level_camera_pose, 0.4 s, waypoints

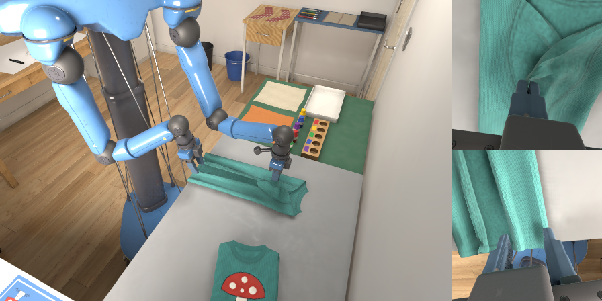R -110 866 835, 24 97 3, -39 12 -91, 41. L 210 901 808, 0 100 0, -41 0 -91, 2. Base. Camera 958, 0 68 73, 100 -1 0
R472716459524597503461512409041 L553725452500600500459500409002 B500500500

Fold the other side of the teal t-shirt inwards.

L555729456500600500459500409000
